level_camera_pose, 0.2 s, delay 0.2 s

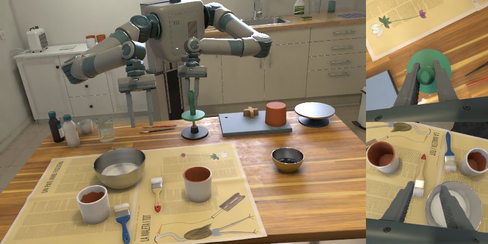R -188 482 1034, 5 88 -46, -99 0 -10, 52. L -10 565 1391, -10 94 -34, -96 0 28, 25. Base. Camera 731, -4 43 90, 100 9 0
R453620509505588454401500490052 L498641598490594466404500528025 B500500500

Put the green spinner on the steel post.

L498653598490594466404500528000
